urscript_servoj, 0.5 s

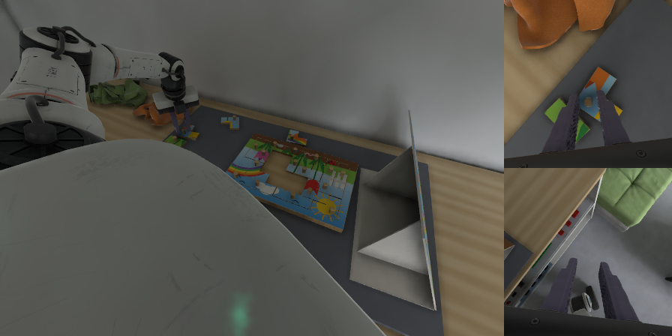R joints 102 63 -74 132 -82 108 98, 361 -271 305, 22 -12 -97, -49 -87 0, 34. L joints 65 88 -94 58 -87 56 54, 307 778 38, 3 24 -97, 99 -15 0, 27. Torso joints 382. Base. Head 55 47. Camera 116 66 571, 39 56 -73, 82 -57 0
servoj([1.7854, 1.0995, -1.2872, 2.3029, -1.4275, 1.8904, 1.7124]) # right
rq_move(187) # right
servoj([1.1326, 1.5286, -1.6420, 1.0051, -1.5103, 0.9853, 0.9367]) # left
rq_move(201) # left
set_torso([0.382])
set_base([0.000, 0.000, 0.0000])
set_head([0.9607, 0.8194])

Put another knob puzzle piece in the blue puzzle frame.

servoj([1.1256, 1.5233, -1.6459, 0.9991, -1.5041, 0.9758, 0.9349]) # left
rq_move(255) # left
set_base([0.000, 0.000, -0.0003])
